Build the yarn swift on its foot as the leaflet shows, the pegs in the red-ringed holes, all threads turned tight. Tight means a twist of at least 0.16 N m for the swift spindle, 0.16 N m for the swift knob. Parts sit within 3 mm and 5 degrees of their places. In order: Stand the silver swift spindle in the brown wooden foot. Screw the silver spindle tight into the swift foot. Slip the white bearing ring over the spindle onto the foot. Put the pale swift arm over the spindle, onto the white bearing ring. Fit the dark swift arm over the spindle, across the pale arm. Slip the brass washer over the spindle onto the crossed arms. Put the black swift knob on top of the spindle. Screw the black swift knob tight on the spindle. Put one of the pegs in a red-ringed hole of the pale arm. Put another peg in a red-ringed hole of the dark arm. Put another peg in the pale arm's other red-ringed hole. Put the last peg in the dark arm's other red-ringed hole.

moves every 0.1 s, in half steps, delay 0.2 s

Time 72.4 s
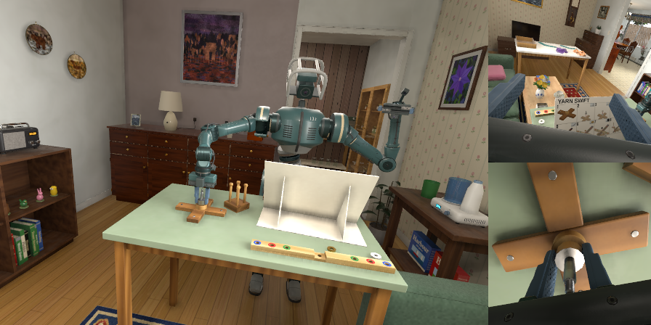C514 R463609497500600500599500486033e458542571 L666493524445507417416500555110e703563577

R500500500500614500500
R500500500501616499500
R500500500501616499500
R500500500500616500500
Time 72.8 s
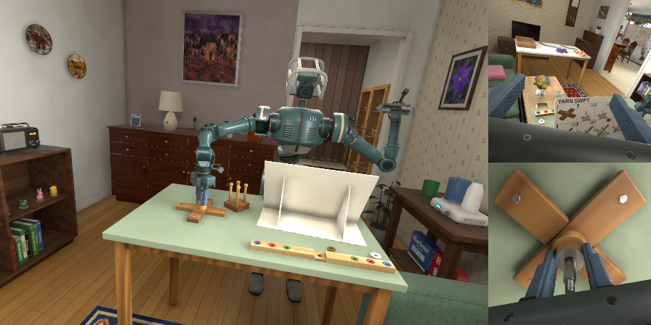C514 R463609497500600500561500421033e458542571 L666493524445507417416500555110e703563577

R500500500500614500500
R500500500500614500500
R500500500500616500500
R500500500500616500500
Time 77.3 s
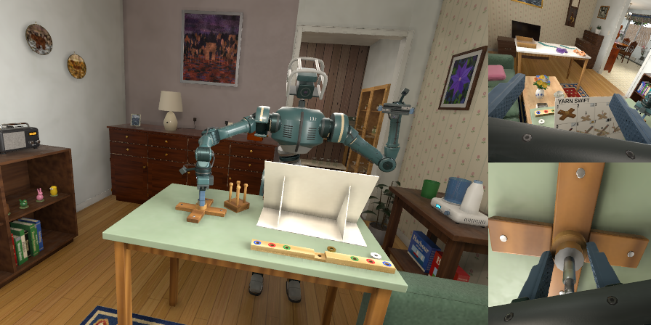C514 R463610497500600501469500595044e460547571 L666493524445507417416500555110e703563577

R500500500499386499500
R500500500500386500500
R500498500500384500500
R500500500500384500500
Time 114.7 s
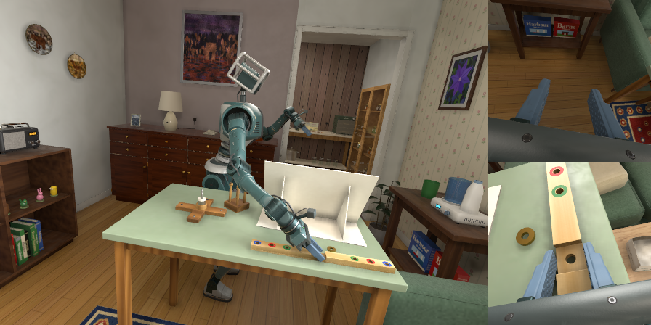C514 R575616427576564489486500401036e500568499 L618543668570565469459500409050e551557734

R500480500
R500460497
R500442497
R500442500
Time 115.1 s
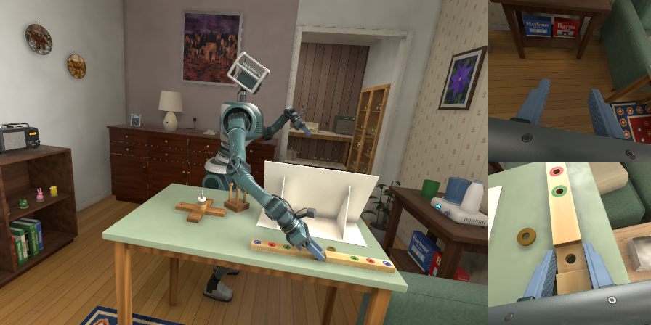C514 R576614427576564489486500401036e499568499 L618543668570565469459500409050e551557734

R499452501501500499500
R500468500e496498499
hold
hold
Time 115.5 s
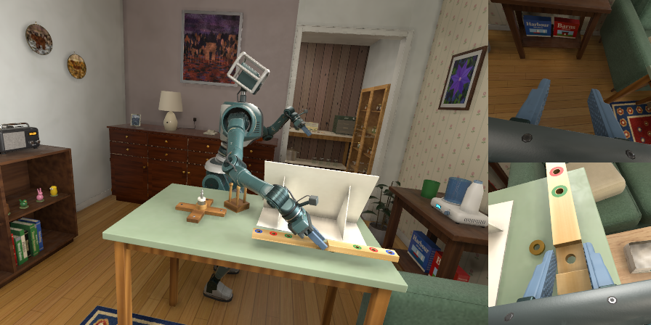C514 R575604427576564489485500401036e495566498 L618543668570565469459500409050e551557734

hold
hold
B499502495
B498506482
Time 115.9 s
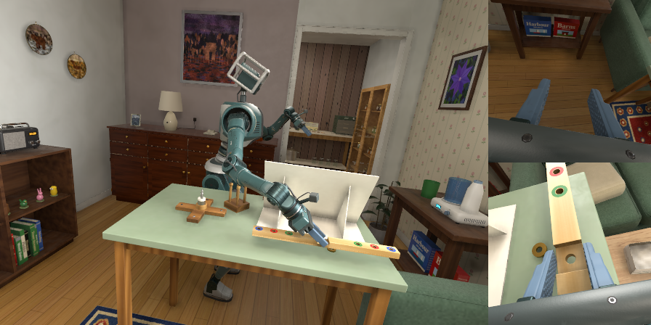C514 R575603427576564489485501401036e496566498 L618543668570565469459500409050e551557734

R499498501 B496512463
B494518447
B492521438
B492521437
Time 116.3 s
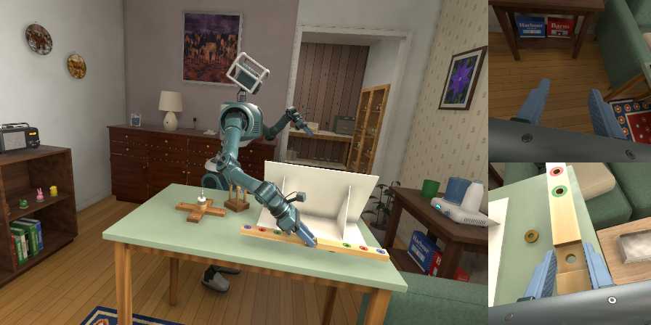C514 R557603424575564482476501403036e483566502 L621543661567565463451500413050e560557733

B493519444
B495514458
B497508477
B499502490
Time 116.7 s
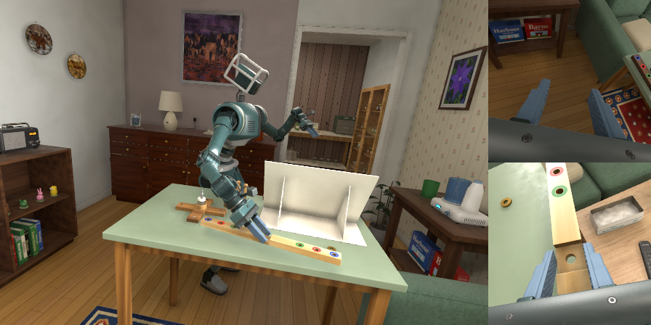C514 R522602425571564470461501408036e463566514 L624543648560565452438500422050e576557729

B500499489
B500499478
B498500465
B497500454
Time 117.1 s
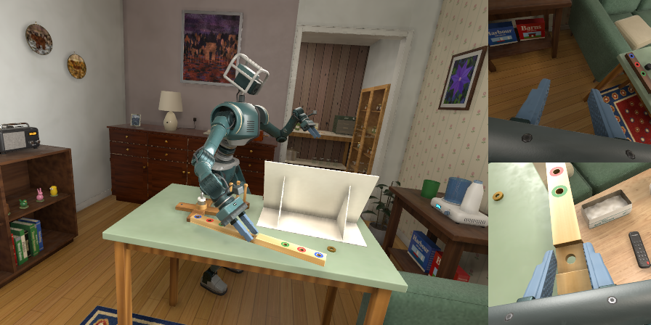C514 R513603424570564467457501410036e458566515 L625543642558565450434500425050e580557725

B496500444
B496500436
B496501429
B496501424
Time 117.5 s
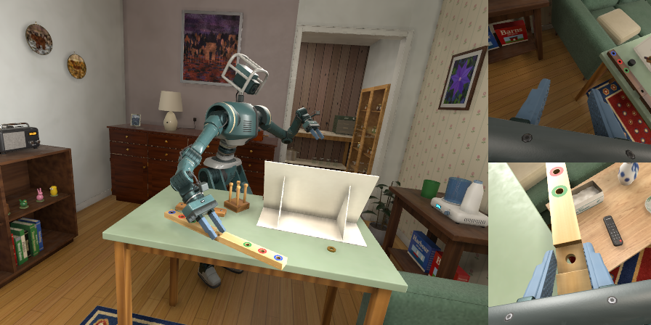C514 R479603423564564457444501417036e438566522 L623543622549565442424500436050e591557711

B495501420
B495500418
B495500418
B496500420
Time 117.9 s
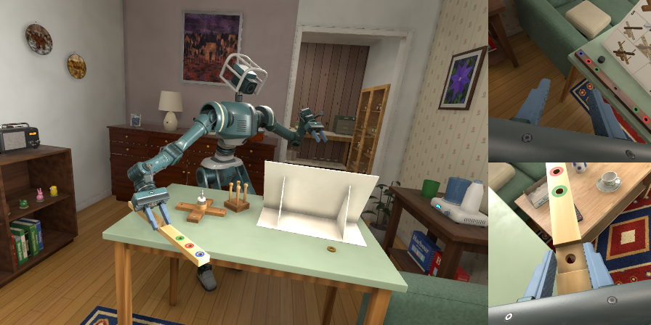C514 R430603432552564444427501432036e413566538 L615543593535565432411500455050e605557687

B496500424
B496500429
B496500436
R500498500 B496501445
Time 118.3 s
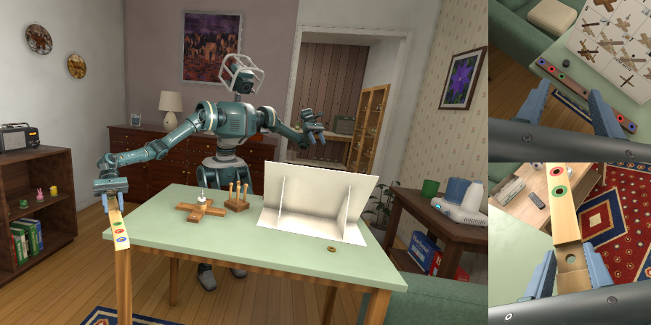C514 R390603449540564434415501448036e396566553 L603543570521565427404500473050e611557667

B497501454
B498500465
B499500476
B499500489
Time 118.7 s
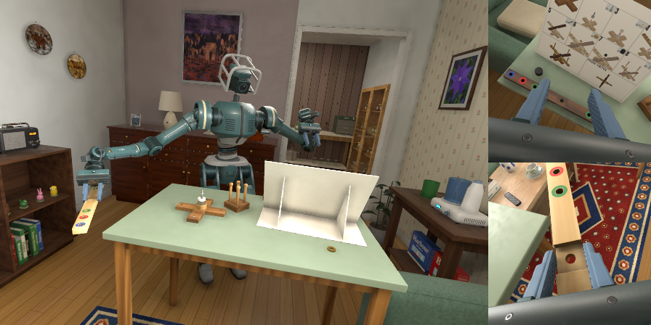C514 R360602468529564429407501463036e381566573 L589543553508565424401500489050e613557644

hold
hold
hold
hold
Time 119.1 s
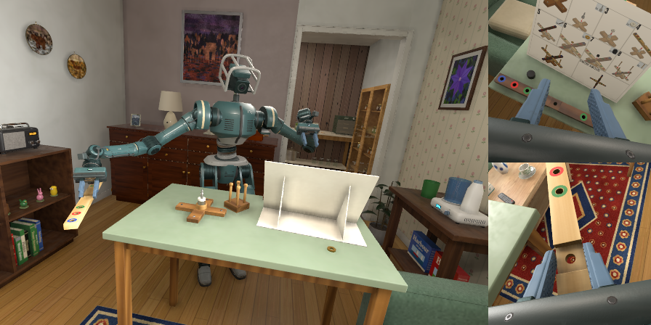C514 R356602471528564428406501465036e379566575 L588543551507565424400500491050e613557642

hold
R514484508500498500500
R532470519500494500500
R553452531500488500500
R570442539500484500500
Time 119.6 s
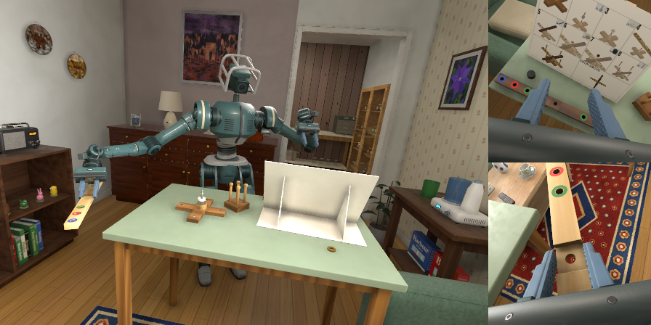C514 R357602471528564428407501464036e379567576 L588543551507565424400500491050e613557642

R583436543500480500500
R590438544500478500500e495512537
R597446543499474499500
R604456541499468499500
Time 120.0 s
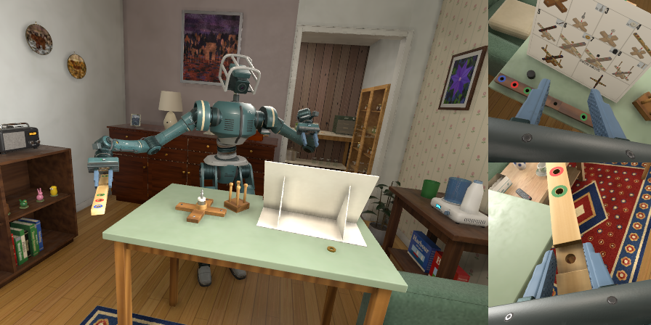C514 R373589480536564432412500453036e376569588 L588543551507565424400500491050e613557642

R611468537500462500500
R616480535500456500500
R618486532500454500500
R620486531499452499500e509500476
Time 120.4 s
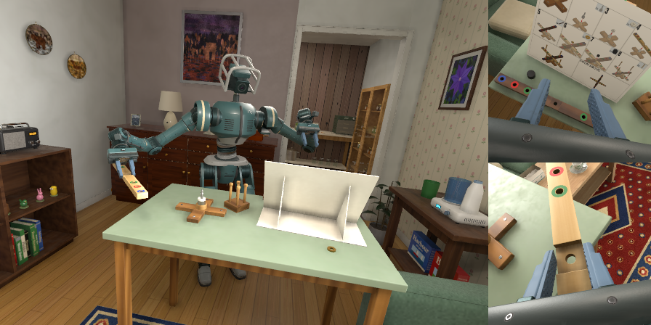C514 R395581488550564442425500434036e376570590 L588543551507565424400500491050e613557642

R618488529499452499500e510498466
R617492525500452500500e513498460
R617502520500460500500e519500457
R615510513499468499500e527508460
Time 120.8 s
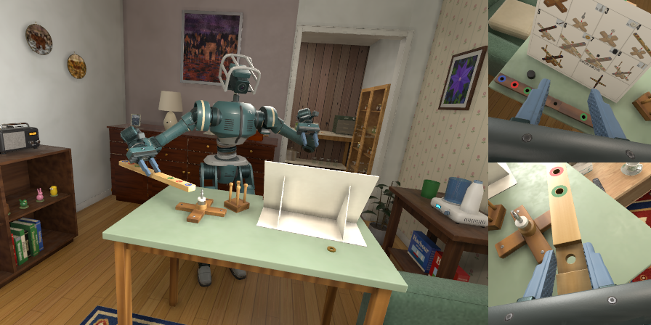C514 R417579493565564460448500415036e377570586 L588543551507565424400500491050e613557642

R615518510499474499500e534514461
R612522507500476500500e540518461
R608526506500480500500
R600526502499484499500
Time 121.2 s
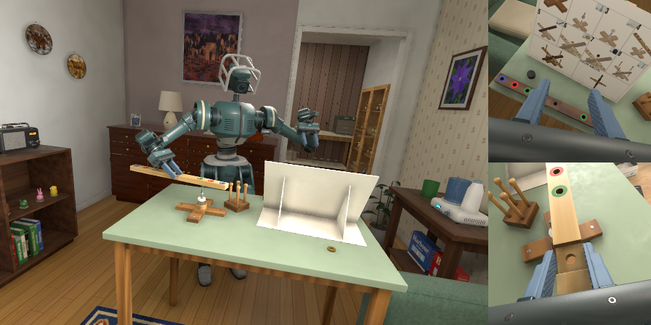C514 R444582497574564479473500404036e384572575 L588543551507565424400500491050e613557642

R578522499499490499500
R554514499500494500500
R527506501500496500500
hold
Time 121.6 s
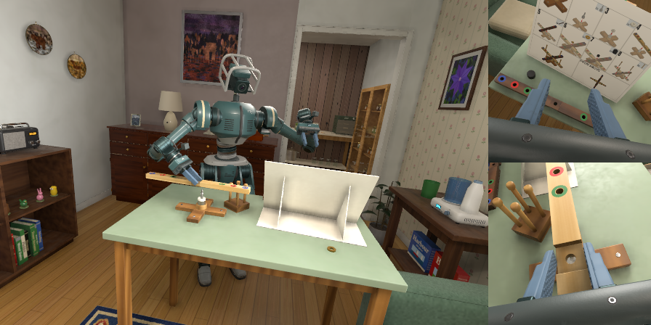C514 R462587497575564487483499401036e392575569 L588543551507565424400500491050e613557642

hold
hold
R503510497
R504522496500500497500
